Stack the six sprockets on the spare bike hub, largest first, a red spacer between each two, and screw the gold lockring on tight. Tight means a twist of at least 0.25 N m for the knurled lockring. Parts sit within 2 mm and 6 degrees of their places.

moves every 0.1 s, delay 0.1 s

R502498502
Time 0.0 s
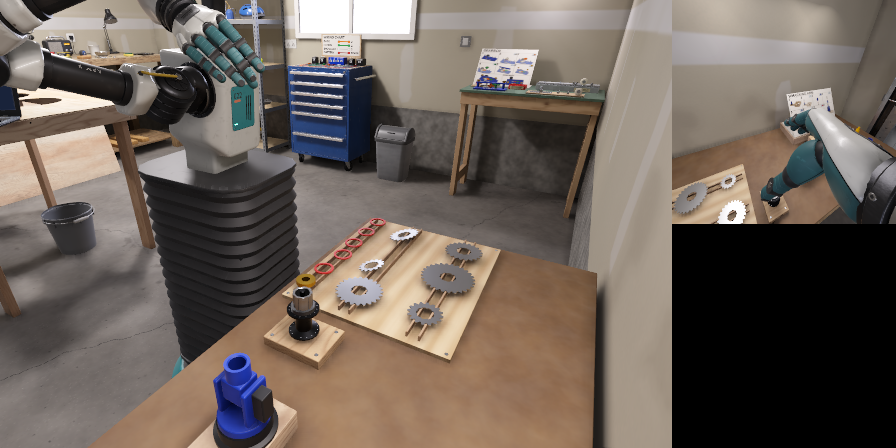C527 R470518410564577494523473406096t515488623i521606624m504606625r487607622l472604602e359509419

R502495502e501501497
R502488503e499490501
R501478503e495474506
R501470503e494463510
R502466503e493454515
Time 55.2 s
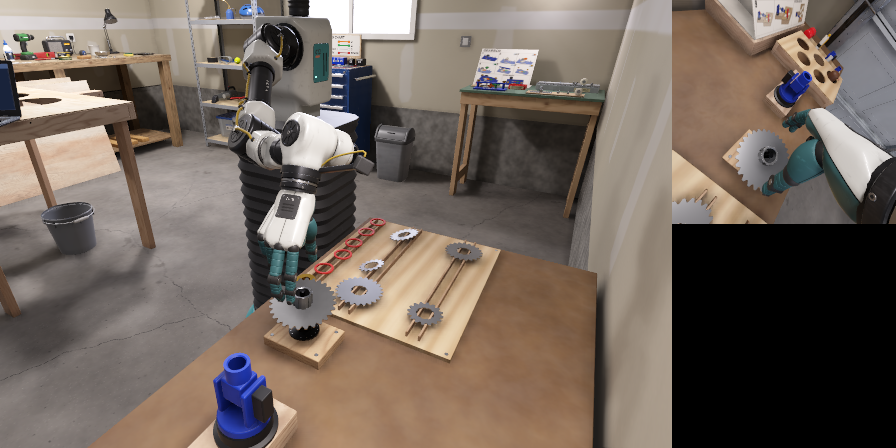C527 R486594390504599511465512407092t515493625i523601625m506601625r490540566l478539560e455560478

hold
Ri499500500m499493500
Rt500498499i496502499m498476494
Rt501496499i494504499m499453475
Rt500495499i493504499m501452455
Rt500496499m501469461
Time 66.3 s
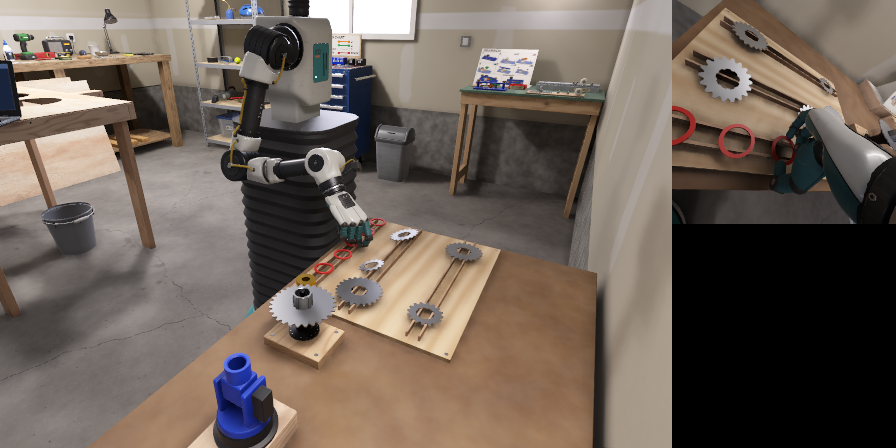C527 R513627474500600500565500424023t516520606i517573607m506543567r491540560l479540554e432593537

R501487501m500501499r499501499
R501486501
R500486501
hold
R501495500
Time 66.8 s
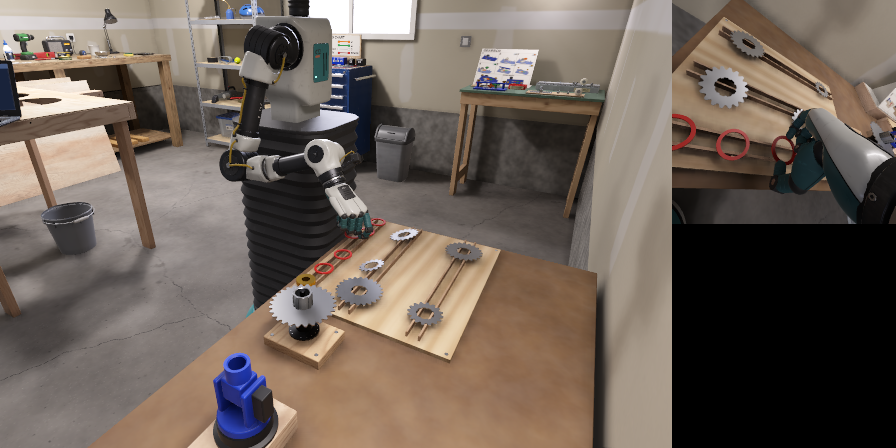C527 R512621475500600500565500424023t516520606i517573607m506544566r490541559l479540553e431593535

hold
hold
hold
R498493490
R494487478
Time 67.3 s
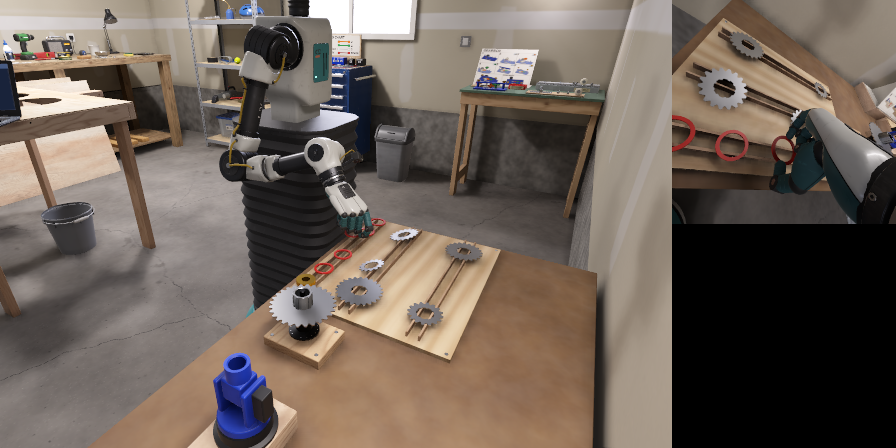C527 R512621474500600500565500424023t516520606i517573607m506544566r490541559l479540553e431593534

R489480463499500501500
R486478455498500502500
R485476450498500502500
R485476448498499502500
R484477446498499502500
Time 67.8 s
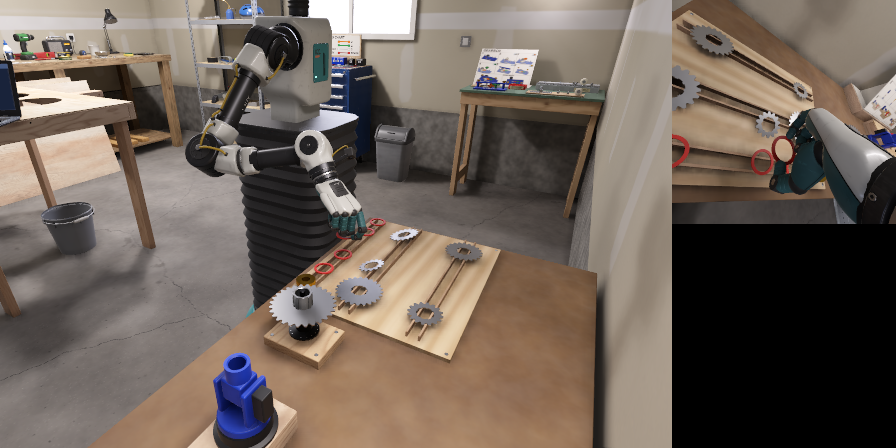C527 R506612455498600498565500424023t516520606i517573607m506544566r490541559l479540553e418577507

R484479445497500502500
R485482446497500502500
R486484447497500503500
R486485446497499503500
R484486443497500503500
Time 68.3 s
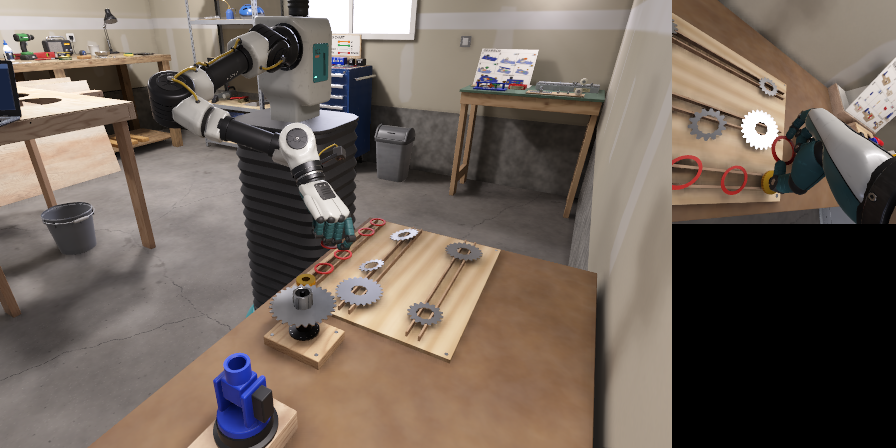C527 R498604428494600494565500424024t516520606i517573607m506544566r490541559l479540553e412537480

R483489442497500503500
R483494445497500502500
R485499450497499502500
R487502455497499502500
R491505465
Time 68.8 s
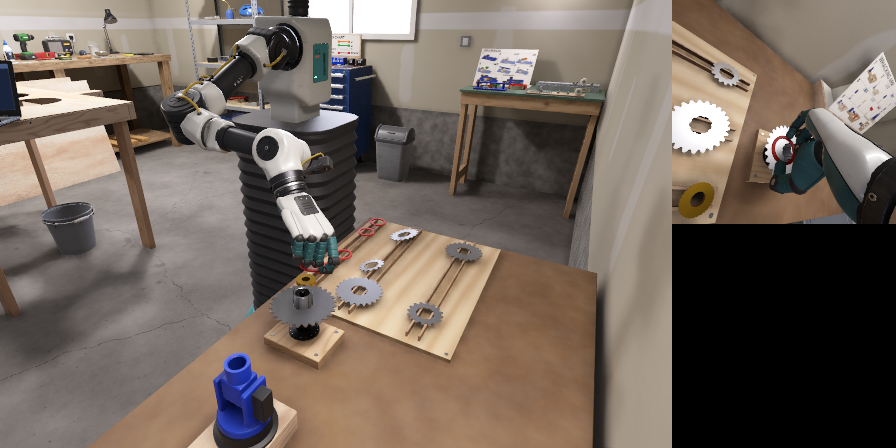C527 R490600401490599490566499425024t516520606i517573607m506544566r490541559l479540553e419547480

R492506473499500502500
R496505485
R498502495499500501500
hold
hold
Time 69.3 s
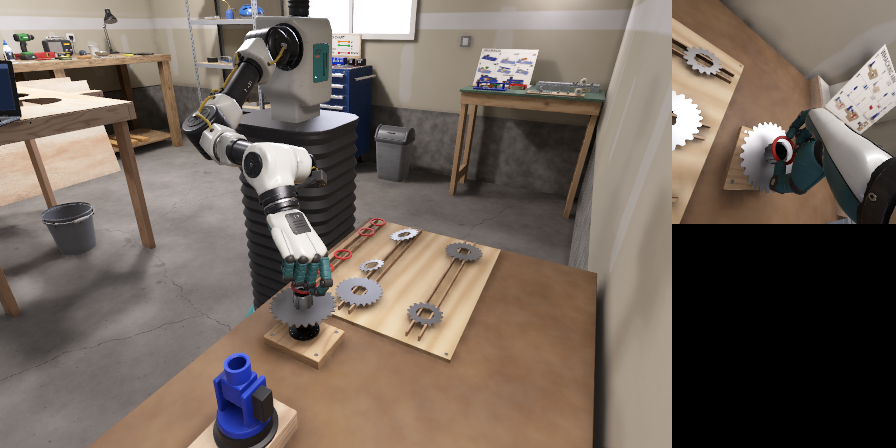C527 R487603391489599489566500425024t516520606i517573607m506544566r490541559l479540553e430555480

hold
hold
hold
R500498502
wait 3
R500500502498500501500
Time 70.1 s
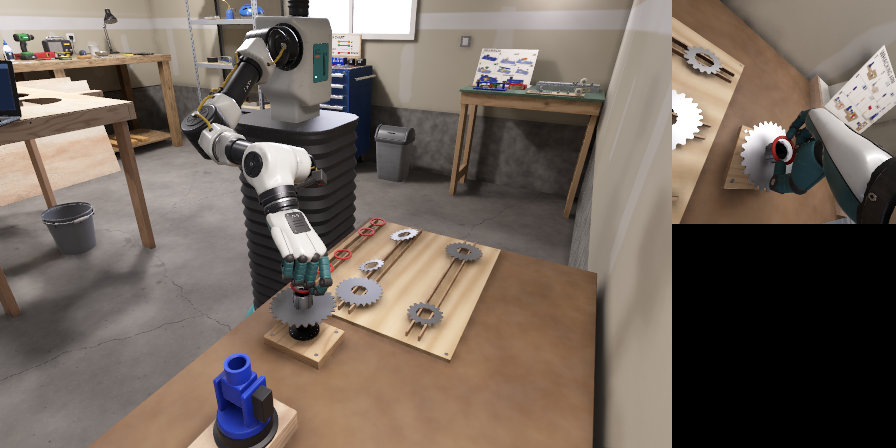C527 R487603391489599489566499425024t516520606i517573607m506544566r490541559l479540553e429555480

R500502502497500501500
R500504503
R500503502
R500503501
hold
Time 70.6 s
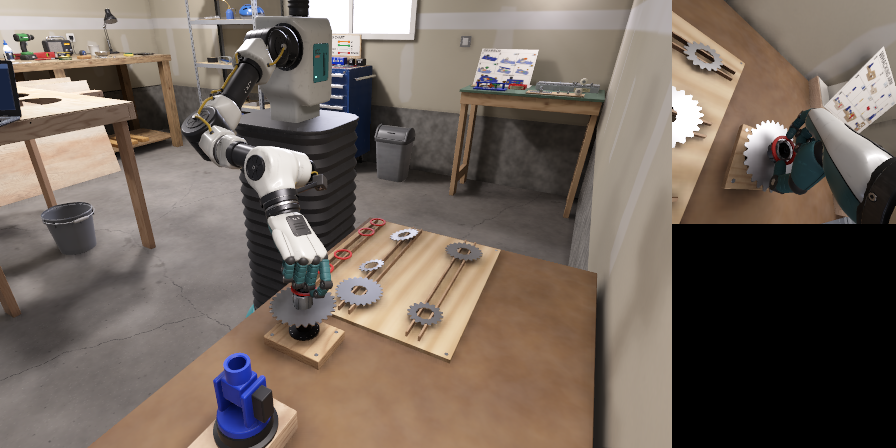C527 R487605392488598487566498425024t516520606i517573607m506544566r490541559l479540553e429556481

R499500500
R498498500
R498498500
R498498500
R498499500502500498500
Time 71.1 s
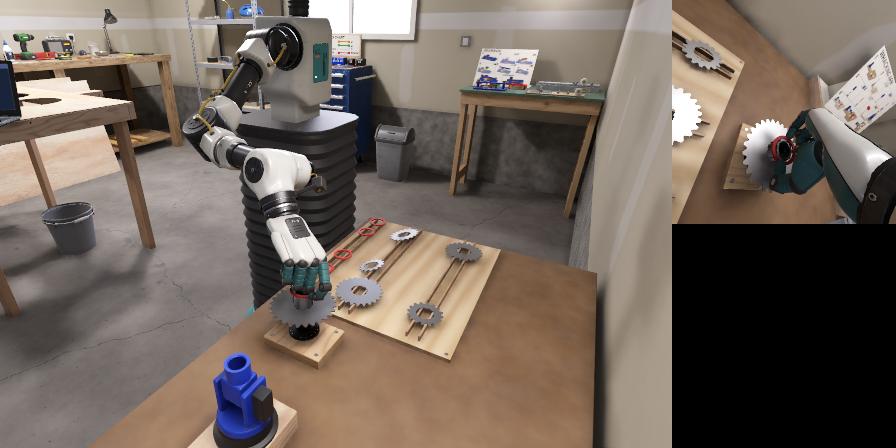C527 R487605391488598486566498425023t516520606i516573607m506544566r490541559l479540553e429557481

R498499501505500495500
R499499501507500492500
R499500501506500492500
R500501502504500495500
R500501503
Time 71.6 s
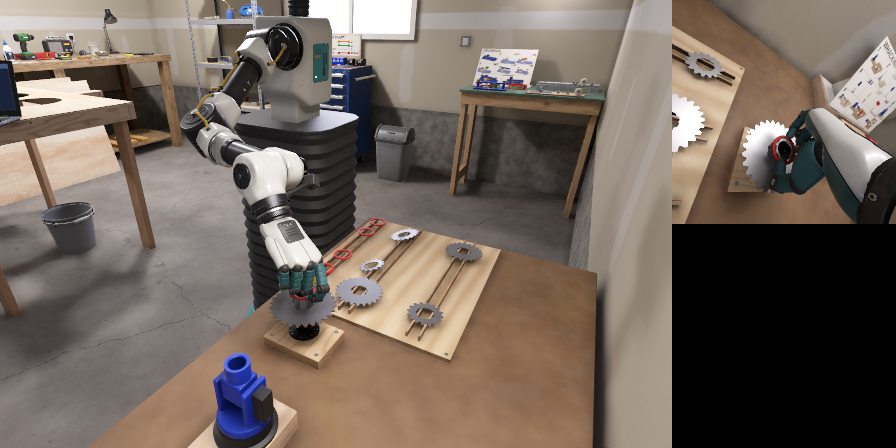C527 R487606391497600494566497425023t516520606i517573607m506544566r490541559l479540553e429554480

R500502503
R500503502
hold
hold
hold
